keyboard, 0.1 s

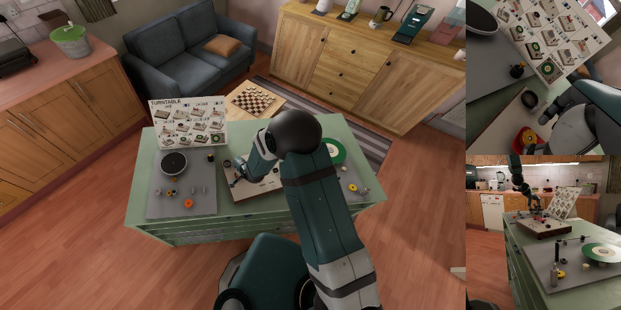R 25 833 423, -1 100 3, -33 -3 94, 19, tips 15 23 124, 15 71 125, 7 43 74. Base. Head 32 58. Camera 943, 0 85 53, 100 0 0

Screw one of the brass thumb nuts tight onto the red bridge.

> a1 f1 q2 l1 x1
